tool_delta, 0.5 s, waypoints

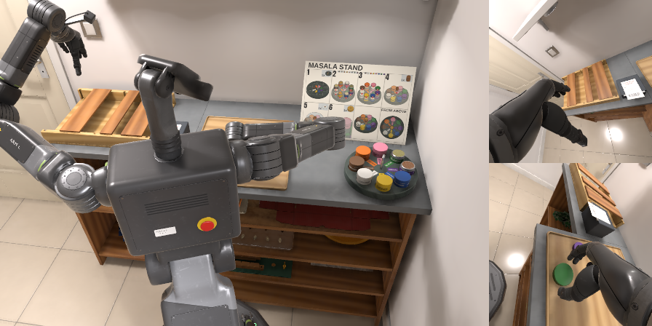R -155 1015 1120, 2 100 -2, -77 3 64, 62, tips 15 8 124, 24 86 126, 6 85 125, -10 40 66, -22 39 60. L -539 588 1170, 0 100 0, 18 0 -98, 96, tips 15 12 123, 21 -106 124, 4 -106 125, -13 -107 122, -28 -104 102. Base. Camera 1053, -3 66 75, 100 5 0

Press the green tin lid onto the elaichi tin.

R500500519500499501501t500500499i500500500m500500500r500500500l500500500 L500500500 B500500500
